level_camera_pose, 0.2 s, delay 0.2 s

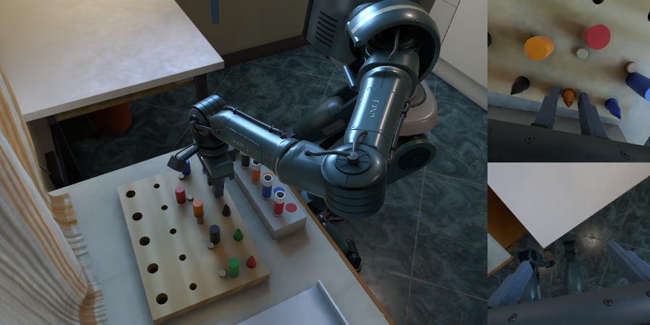R -74 505 1033, 0 100 0, -7 0 100, 110. L -57 687 558, 0 100 0, -43 0 90, 28. Base. Camera 727, 1 74 68, 100 -1 0
R481626508500600500493500600110 L486672389500600500457500590028 B500500500

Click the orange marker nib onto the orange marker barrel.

L486672389500600500457500590007
